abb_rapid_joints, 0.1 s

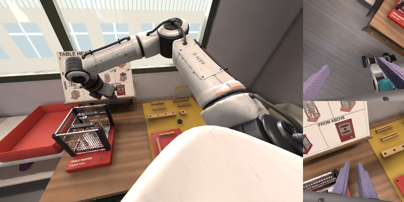R joints 119 30 -122 93 83 -88 129, 564 -287 267, 29 -49 -82, -93 -36 -11, 19. L joints 155 52 -122 91 127 -112 35, 379 330 473, 0 0 -100, 0 -100 0, 128. Torso joints 386. Base. Head -51 37. Camera 125 -68 589, 50 -62 -60, -78 -63 0
T_ROB_R: MoveAbsJ [119.1,29.6,-122.1,93.0,83.2,-88.4,128.7], vmax, fine, tool0;
T_ROB_R: g_MoveTo 19.3;
T_ROB_L: MoveAbsJ [154.8,52.2,-122.0,91.2,127.3,-111.6,35.3], vmax, fine, tool0;
T_ROB_L: g_MoveTo 128.0;
Set_torso [386.0];
Set_base [0.0,0.0,0.0];
Set_head [-51.0,36.9];

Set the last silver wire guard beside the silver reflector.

T_ROB_R: MoveAbsJ [120.7,37.0,-124.6,96.0,82.1,-88.5,130.6], vmax, fine, tool0;
Set_head [-50.9,36.9];
